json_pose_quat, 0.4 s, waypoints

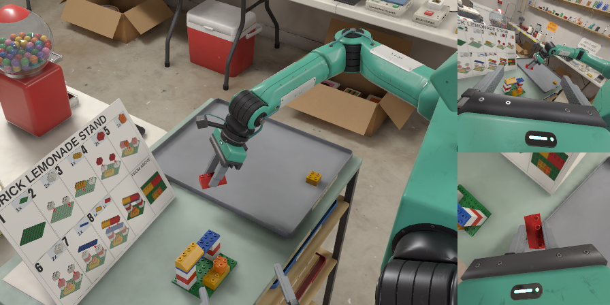R 604 -65 98, 30 32 -90, 72 -69 0, 31. L 326 341 328, 63 -77 -7, -75 -63 21, 110. Camera 118 803 1029, 34 -68 -65, -89 -46 1
{"right": {"position": [0.604, -0.065, 0.098], "rotation": [0.089, -0.896, -0.383, -0.208], "gripper": 0.031}, "left": {"position": [0.326, 0.341, 0.328], "rotation": [0.355, 0.690, -0.242, 0.583], "gripper": 0.110}}

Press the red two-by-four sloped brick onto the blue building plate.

{"right": {"position": [0.548, 0.054, 0.120], "rotation": [0.141, -0.772, -0.594, -0.179], "gripper": 0.021}, "left": {"rotation": [0.354, 0.690, -0.243, 0.583]}}
